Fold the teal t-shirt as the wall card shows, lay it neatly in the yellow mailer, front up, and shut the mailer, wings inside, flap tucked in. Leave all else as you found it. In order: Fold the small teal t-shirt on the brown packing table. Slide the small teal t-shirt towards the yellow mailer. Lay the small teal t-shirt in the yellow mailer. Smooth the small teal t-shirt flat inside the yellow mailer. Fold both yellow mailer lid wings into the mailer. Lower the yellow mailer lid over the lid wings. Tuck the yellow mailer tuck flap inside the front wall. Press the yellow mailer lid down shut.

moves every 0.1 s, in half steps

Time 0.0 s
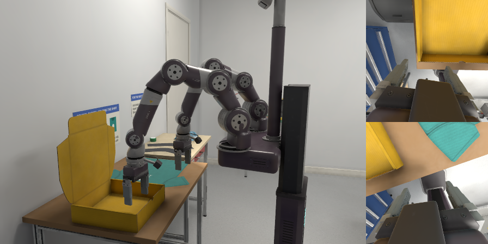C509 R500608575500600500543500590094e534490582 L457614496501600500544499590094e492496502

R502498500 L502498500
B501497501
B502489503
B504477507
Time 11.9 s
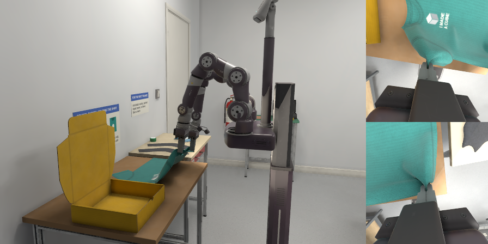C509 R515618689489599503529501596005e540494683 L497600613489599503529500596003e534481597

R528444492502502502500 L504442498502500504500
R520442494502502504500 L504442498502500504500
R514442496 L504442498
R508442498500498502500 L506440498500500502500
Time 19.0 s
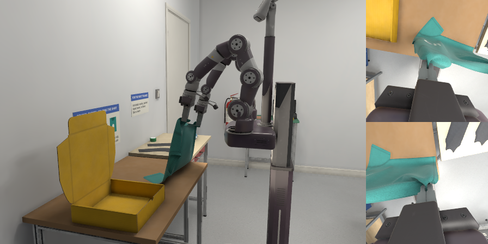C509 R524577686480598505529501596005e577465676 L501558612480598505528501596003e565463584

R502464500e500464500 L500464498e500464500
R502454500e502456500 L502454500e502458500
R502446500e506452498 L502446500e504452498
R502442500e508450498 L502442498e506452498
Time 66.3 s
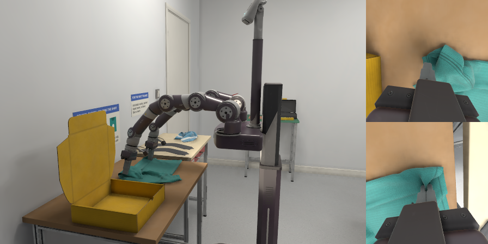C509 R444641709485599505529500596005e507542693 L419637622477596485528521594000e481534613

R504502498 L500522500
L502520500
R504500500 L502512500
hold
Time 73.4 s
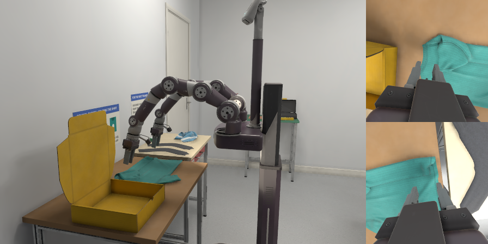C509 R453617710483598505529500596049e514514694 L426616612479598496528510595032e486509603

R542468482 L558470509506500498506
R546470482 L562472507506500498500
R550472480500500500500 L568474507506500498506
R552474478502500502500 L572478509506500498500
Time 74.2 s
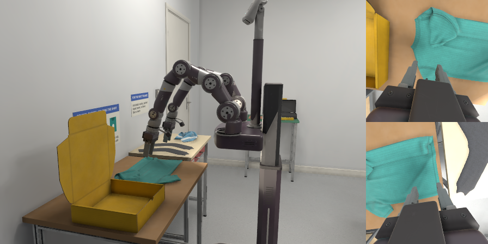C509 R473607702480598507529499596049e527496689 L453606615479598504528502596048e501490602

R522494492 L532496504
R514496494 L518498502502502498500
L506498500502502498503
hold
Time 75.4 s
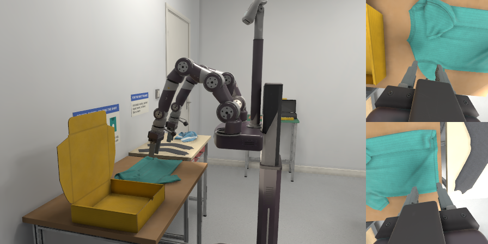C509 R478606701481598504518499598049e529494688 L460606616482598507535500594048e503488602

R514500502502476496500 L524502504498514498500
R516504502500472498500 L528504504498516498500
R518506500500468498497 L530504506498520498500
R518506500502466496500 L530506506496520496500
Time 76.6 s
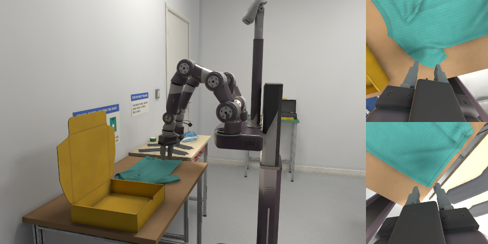C509 R488614702490599497447497585043e529497692 L478613619492599506572502570042e506490606

R516516502502468496500 L526516504498520498500
R514518500502466496500 L526518504498520498500
R514518500502466496500 L528518502498520496500
R514518500502468496497 L526518502498520496500
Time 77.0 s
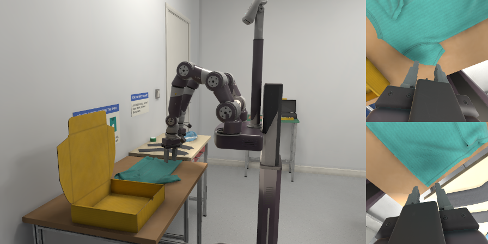C509 R491618702494600496428499569043e528500694 L483617620495600505581501558042e506493608

R514520500502468496500 L524518504498520498497
R512522500502470496500 L524520502496518498500
R512524502504472498500 L524522502496518496497
R512530502504474498500 L524528502496520496500
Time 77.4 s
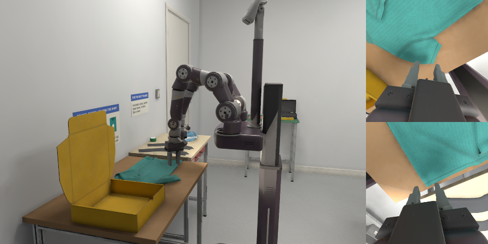C509 R493624702498600497414500551040e526504694 L488622621498600503589500546039e505496611

R510532502504476498500 L522534502496520498500
R508532502504478498500 L520538500496518500500
R506530500504480500500 L516536500498516500500
R506528500504482500500 L514532500498512498500
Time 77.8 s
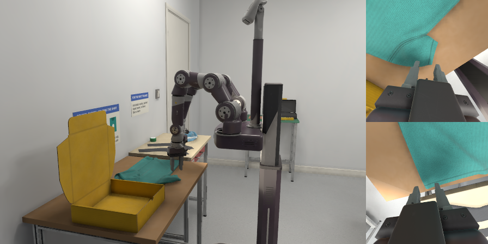C509 R494631703499600499407500536040e523510695 L492630621500600501594500534039e503503615

R506524500502486500500 L514526500498510498500
R506516500502490500500 L510520500498508500500
R504512500502494500500 L508514500498506500500
L504506500
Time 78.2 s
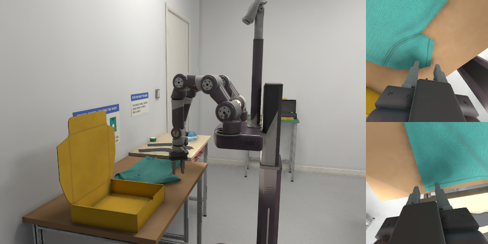C509 R495635703500600500404500530040e522513695 L494635621501600499596500528039e500507618

R502500500500498500500
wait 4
L502500498
hold
hold
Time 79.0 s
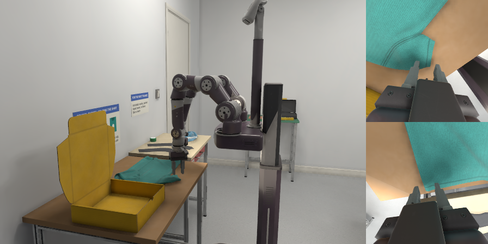C509 R495635703500600500404500529040e522513695 L493635621500600499596500529039e500508618

hold
R498500500 L496502502
R496504504500500500497 L492504504
R496508506 L488506508502498502500
R494512506 L486510510502496502500
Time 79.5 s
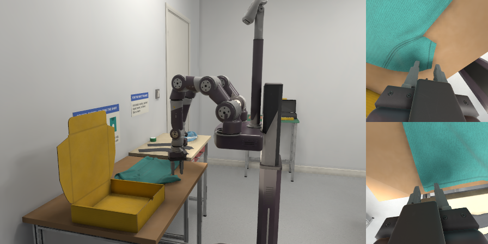C509 R494636704500600500404500529037e521515695 L492636622500600500596500529039e499509619

R496512506 L488512508502496500500
R498514504 L492512504500496500500
R498514502 L494512504500496500500
R500514502 L498516502
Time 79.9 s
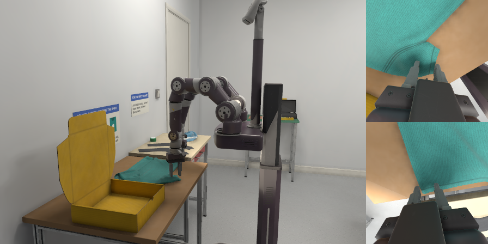C509 R493640705500600500404500529037e520518696 L489639624500600500595500532039e497512619

R500512502 L500514500
R500508500 L500510500
hold
hold
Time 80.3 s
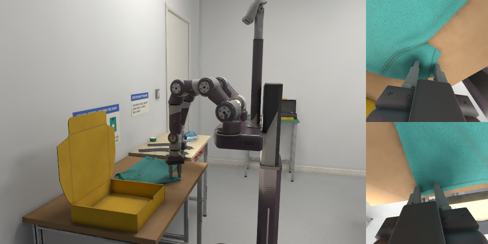C509 R493642705500600500404500529037e519520697 L489642624500600500595500532039e497515620

L502498498502500502497
L502500498
hold
hold
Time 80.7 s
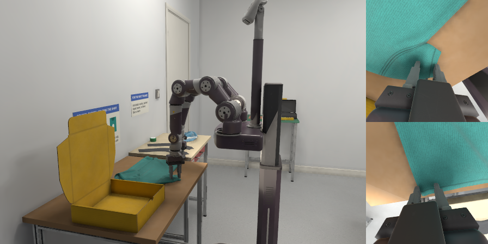C509 R493642705500600500404500529037e519520697 L489642624500600501595500532036e499515619

hold
hold
R502500500 L502500500500500500503
R502502500 L502502500
R502504500 L502504500
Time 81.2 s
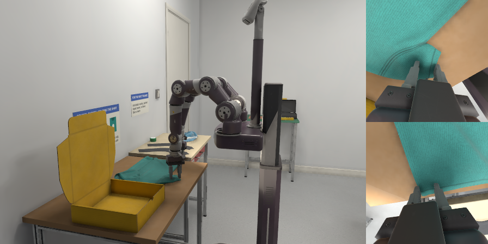C509 R493642705500600500404500529037e519520697 L489642624500600500595500532039e498515619

R502504498 L500502500500500500497
R502504498 L500502498
L502504498
R500502500 L502504500
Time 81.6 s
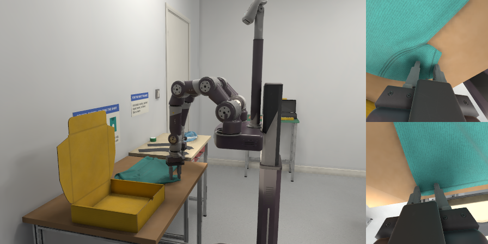C509 R493643705500600500404500529037e519521697 L489643624500600500595500532036e498516619

R500504500502500500494 L502504498500500500497
L500504498
R498502500500502500492 L498502498500500500495
R498504500
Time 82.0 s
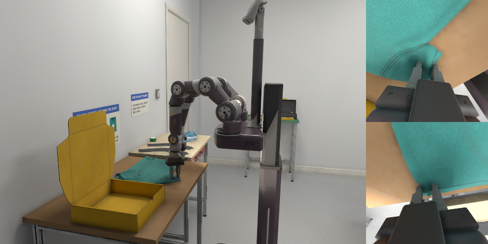C509 R492643705500600500404499530027e518522697 L489643624499600500595501532028e498516619

R498504500500500500496 L498502498500500498496
R496504500 L496504496
R498502500500500500495 L496502496500500500495
R496502500 L496502498
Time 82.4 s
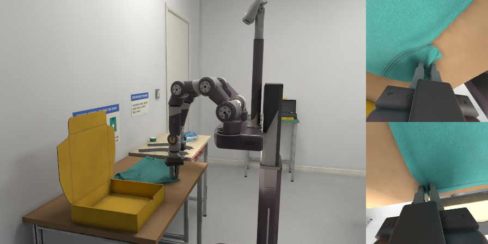C509 R492643706499600501404499529018e518522697 L488643623499600500595500532019e497517618

R498504500500500498496 L498504498500500500495
R496502500 L496502498
R496502500500500500496 L498502498500500498496
R496504500 L496504498
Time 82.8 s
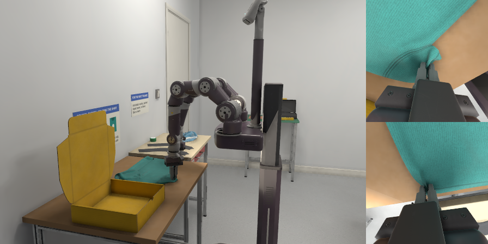C509 R491643706500600501404500529010e518522697 L487643623500600500595500532010e496517618

R498504500500500500497 L496504498500500500497
R496502502 L496502498
R496502502498500500495 L498502498
R496504500 L498504496
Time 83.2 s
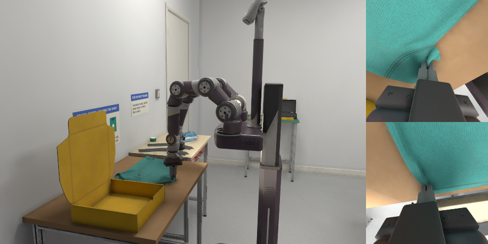C509 R490643706500600500404500529003e518523697 L486643623500600501595500532006e496517618

R498504500 L498504496
L498502498
hold
R500502500 L500504498
hold
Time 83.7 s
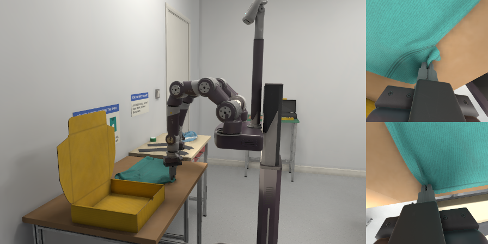C509 R489643706500600500404500529003e518523697 L485643623500600501595500533006e495517617

hold
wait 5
L502500500498500500500
R500500498502498500500 L502494498496500498500e496496508
R500496500 L500490498494500498500e504492508
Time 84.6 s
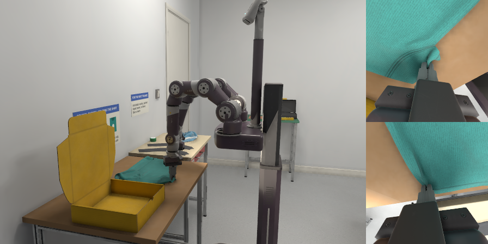C509 R489643706500600500404500529003e518523697 L486643623501600500595499533005e495516618

R500494500 L498482500492500500500
R502492500 L498476500490500500500
R502488498 L498474500490502498500
R500486500 L494472502490506496500
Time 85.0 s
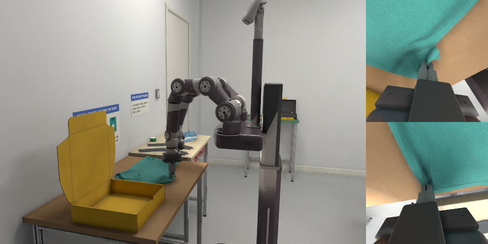C509 R489642706500600501404500529003e518521697 L485638623501600493595501532005e498513619

R496486500 L490468502488506496500
R494486500 L486466504488510496500
R494484500 L482464506486512496500
R494484502 L478464508486514496500
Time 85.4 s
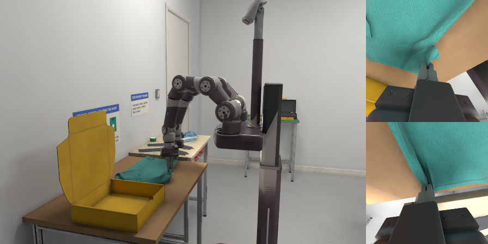C509 R488639707500600501404500529003e518519696 L481631624504599484597500525005e500509621

R494484502 L474466508486518498500
R492484502 L472468508486520498500
R492486502 L468470508488522498500
R490488502 L466474510488526500500
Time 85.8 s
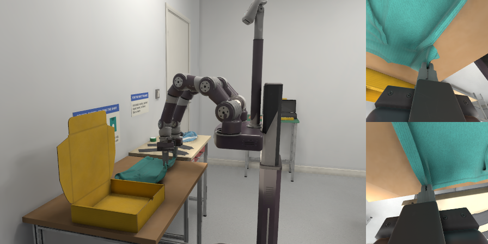C509 R486636707500600501404500529003e519517696 L475624626503597474599500510005e500507623

R488488502 L464476510488530500500
R488488502 L462478512490532500500
R490490502 L460482512492532502500
R490492502 L458486510496534502500
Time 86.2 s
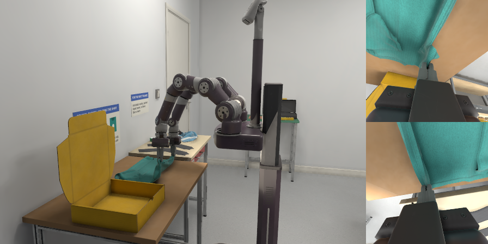C509 R483634708500600501404500529003e518517696 L466620629496594467599500487005e500507625

R488494504 L458488510498536502500
R486494504 L458492512500536502500
R488496502 L458496512502536500500
R490498502 L458500512502536500500
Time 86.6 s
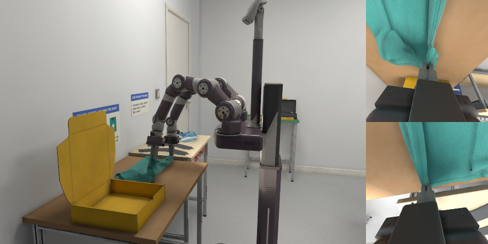C509 R480633709500600501404500529003e517517697 L456619631487594469592500460005e499508625

R488498502 L460502512504534500500
R488500502 L462506512508532498500
R490502502 L462510510508530496500
R490502502 L464514508508526494500
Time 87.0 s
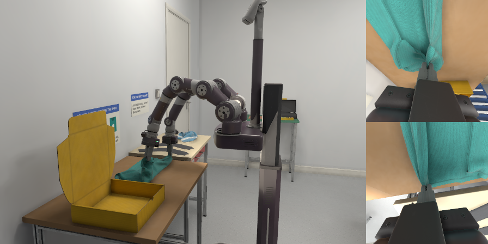C509 R477633710500600501404500529003e516519697 L448620634483596477579500439005e495511624

R490504502 L466516510510524492500
R492506502 L470520508510522492500
R492506502500500502500 L474522506510520492500
R494506502 L476526506512516490500
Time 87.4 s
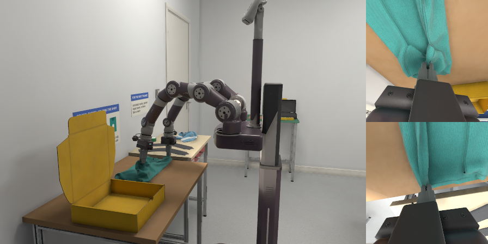C509 R475635710500600501404500529003e515521697 L440625636486598486568499427005e490517621

R496508502 L480528506512514490500
R496508502 L484528504510510492500
R498508500 L488526502508508492500
R500508500 L492524502508506492500
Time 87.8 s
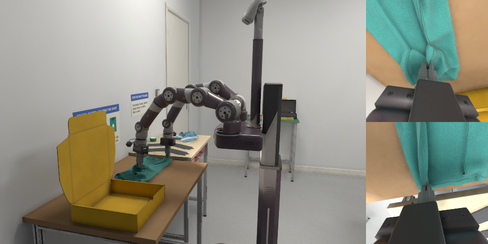C509 R474637711500600500404500529003e515524698 L436631637493600494562500421005e486525619

R500508500 L496522502506504492500
R500506500 L498520500506502494500
R500504498 L500516498506500496500
R502502498 L500510498504500496500
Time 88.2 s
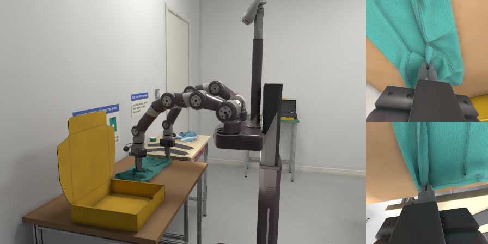C509 R473639711500600500404499529003e514525698 L435636637498600499561500420005e484531617

R502502498 L502508500
L502504500
hold
R502498500
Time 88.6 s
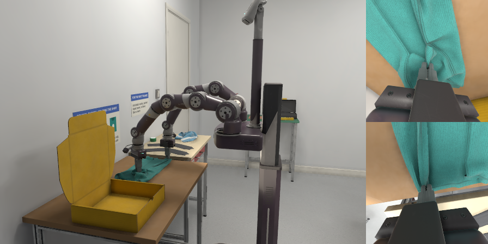C509 R474639711500600500404499529003e514526698 L435638638500600500560500420005e483533617

hold
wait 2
L496498496504500502500
L490498494506500502500
R500500500 L490498494506500504500
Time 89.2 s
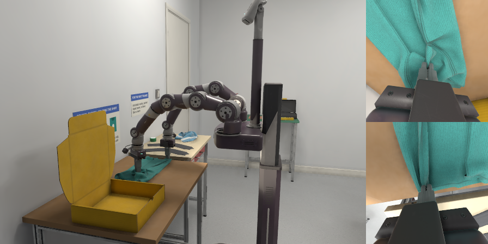C509 R474639711500600500404499529003e514526698 L434638637499600502560502420005e483533616

R500500502500502498510 L490498496506500504497
R500500502498502498504 L492496500506500504500
R498500500 L492496502506500504507
R496500500500500502505 L494498502506502504500
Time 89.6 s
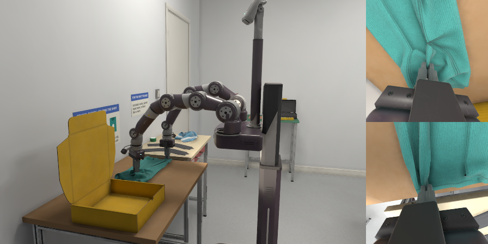C509 R473640711501600500404501529004e514527698 L432638637496600506560507421011e482533615

R496500500500500500518 L496498504506502504509
R494500502500500500500 L496496506506500506500
R492500502500500500504 L496496508506498506504
R490498504 L494496508504500504500
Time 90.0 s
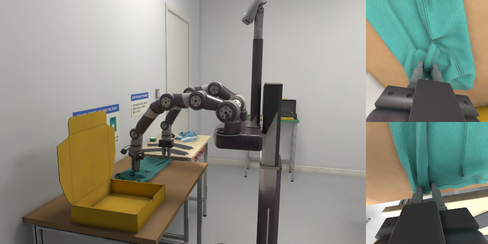C509 R471640712501600500404501529026e513528698 L430637638492599510560513421024e483532614

R488498504 L494496508504500502500
R482500506 L492496510504500504500
R480500506 L490496510504500504500
R476498506 L488496510506500502500
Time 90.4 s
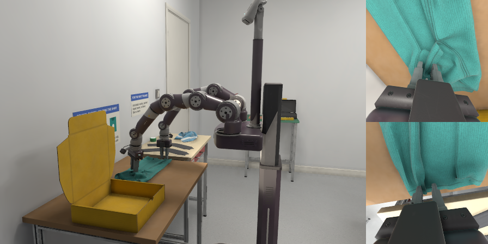C509 R467640713501600499404501529026e512531699 L428637641490599513560516421024e482533614

R478498506 L488496510506500504500
R480498506 L490496508504500504500
R484498504 L494494508504500502500
R490492502 L498488506502498502500
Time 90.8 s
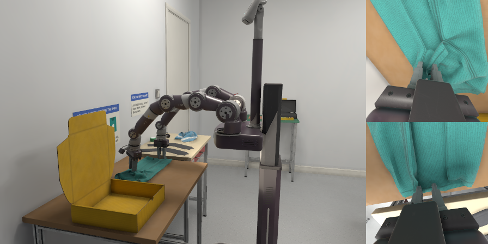C509 R463640715501600499404501529026e510535699 L426637643489598516559520422024e482534614

R496484502502500502503 L498482502502494502503
R498472500 L500474502500492502500
R500462498 L502466500500492500500
R498454500 L500460500500494500500
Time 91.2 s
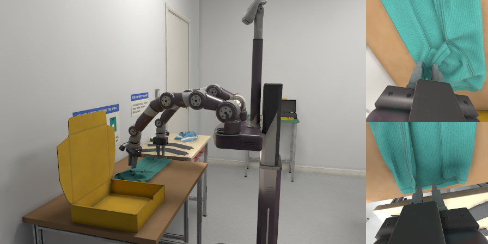C509 R461635715500600500404500530026e511531699 L425631643487598516563521425027e483530614

R500452500498500500505 L500458500500494500504
R500454500 L502460502500492498500
R500458500 L504464500500490498500
R500464502 L506466498498486498500
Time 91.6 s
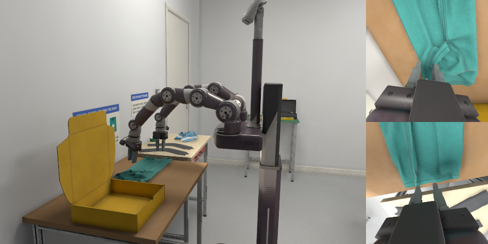C509 R461626715500600500404500530031e512524698 L425623644486598515568521429031e484523614

R498466502500500500503 L510468496496484496503
R500466504 L514468494496484496500
R500466504 L518468494498484496500
R500468506 L522468492498484496500
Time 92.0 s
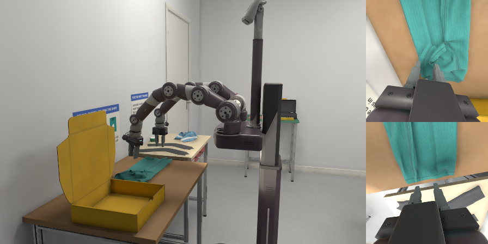C509 R460619716500600500404500530034e513519699 L427617643487598512576517438034e486517615

R500470506500500498504 L524470490496484494504
R500472506 L526472490496484494500
R500474506 L526474490498486496500
R500476506 L526478490498488496500
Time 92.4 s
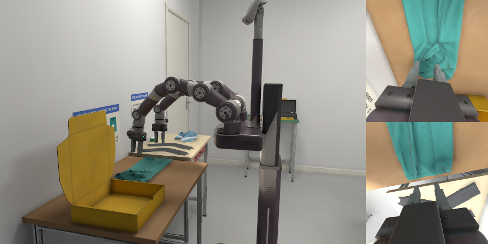C509 R460613717500600499404501530038e514516699 L432611641489599508584514447038e489510614

R502480506 L524478492498488496500
R502484506 L520482494498490498500
R500486504502500500503 L518486494498492498503
R500488502 L516490494498494498500
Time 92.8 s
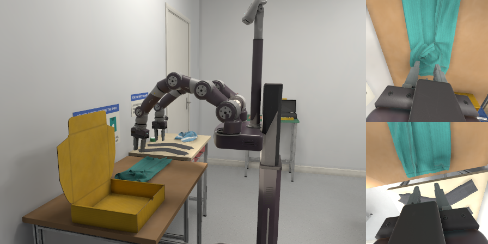C509 R460610719501600500404501530041e515515699 L437607639490599506588512453041e492505614

R502492500 L510490496498496498500
R502494500
L504496498
hold
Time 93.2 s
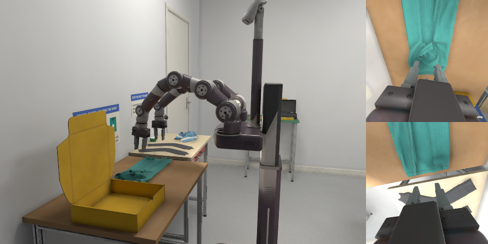C509 R459608719501600500404500530041e515514699 L438606639491599505589510455041e493504614

hold
hold
hold
B500499496
B501496486
